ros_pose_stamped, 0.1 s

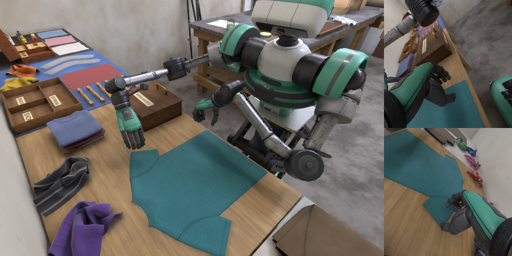R 576 -239 74, -2 -1 -100, 19 98 -2, 43, tips 15 18 124, 21 76 125, 4 76 125, -12 76 122, -28 78 109. L 294 -139 90, 0 0 -100, -11 99 0, 38, tips 15 -20 124, 21 -73 125, 4 -74 125, -12 -74 122, -28 -76 109. Base. Camera 827 369 641, -51 -59 -63, -75 66 0
right_pose: {position: {x: 0.5755, y: -0.2395, z: 0.0744}, orientation: {x: -0.094, y: -0.995, z: 0.008, w: 0.009}}
right_gripper: {position: 0.0430}
right_thumb: {thumb_x: 0.0147, thumb_y: 0.0181, thumb_z: 0.1245}
right_index: {index_x: 0.0209, index_y: 0.0757, index_z: 0.1250}
right_middle: {middle_x: 0.0043, middle_y: 0.0764, middle_z: 0.1252}
right_ring: {ring_x: -0.0121, ring_y: 0.0762, ring_z: 0.1216}
right_little: {little_x: -0.0277, little_y: 0.0780, little_z: 0.1088}
left_pose: {position: {x: 0.2941, y: -0.1391, z: 0.0896}, orientation: {x: -0.053, y: 0.999, z: 0.000, w: 0.001}}
left_gripper: {position: 0.0383}
left_thumb: {thumb_x: 0.0154, thumb_y: -0.0204, thumb_z: 0.1242}
left_index: {index_x: 0.0207, index_y: -0.0731, index_z: 0.1252}
left_middle: {middle_x: 0.0043, middle_y: -0.0744, middle_z: 0.1250}
left_ring: {ring_x: -0.0122, ring_y: -0.0739, ring_z: 0.1216}
left_little: {little_x: -0.0276, little_y: -0.0765, little_z: 0.1092}
base: {forward: 0.0000, left: 0.0000, turn_left: 0.000}

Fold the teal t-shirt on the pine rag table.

right_pose: {position: {x: 0.5759, y: -0.2395, z: 0.0583}, orientation: {x: -0.091, y: -0.996, z: 0.008, w: 0.008}}
right_gripper: {position: 0.0382}
right_thumb: {thumb_x: 0.0153, thumb_y: 0.0237, thumb_z: 0.1240}
right_index: {index_x: 0.0209, index_y: 0.0732, index_z: 0.1250}
right_middle: {middle_x: 0.0043, middle_y: 0.0759, middle_z: 0.1253}
right_ring: {ring_x: -0.0121, ring_y: 0.0745, ring_z: 0.1216}
right_little: {little_x: -0.0276, little_y: 0.0768, little_z: 0.1088}
left_pose: {position: {x: 0.2891, y: -0.1533, z: 0.0673}, orientation: {x: -0.010, y: 1.000, z: -0.004, w: -0.001}}
left_gripper: {position: 0.0233}
left_thumb: {thumb_x: 0.0159, thumb_y: -0.0292, thumb_z: 0.1226}
left_index: {index_x: 0.0207, index_y: -0.0684, index_z: 0.1243}
left_middle: {middle_x: 0.0038, middle_y: -0.0739, middle_z: 0.1250}
left_ring: {ring_x: -0.0122, ring_y: -0.0722, ring_z: 0.1216}
left_little: {little_x: -0.0275, little_y: -0.0747, little_z: 0.1092}
